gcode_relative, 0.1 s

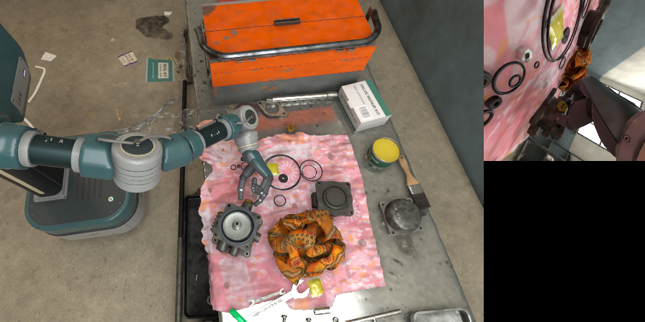R 624 -275 54, -50 -76 -41, 86 -49 -14, 18, tips 15 24 124, 14 70 125, 7 44 74, -10 40 66, -21 39 60. Camera 553 -514 862, 8 40 -91, 99 -15 2

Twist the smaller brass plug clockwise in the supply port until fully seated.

G91 G1 X1.3 Y-0.8 Z0.3 A1.9 B3.6 C-0.4 S17.9
M100 (index) 1.6 -0.8 0.0
